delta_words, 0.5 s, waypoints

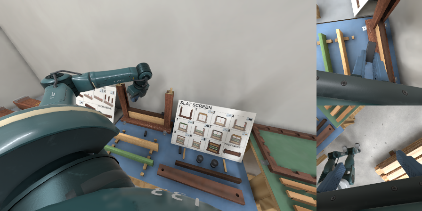R 543 103 -143, 0 100 0, 75 0 -67, 110. L -138 350 514, -36 88 30, 64 0 76, 15. Base. Head 42 38. Camera 648, 0 61 79, 100 0 0

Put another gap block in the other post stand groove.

R right 0 L left 69 up 56 away 97 ccw 18 close 15 B500500500 E499500
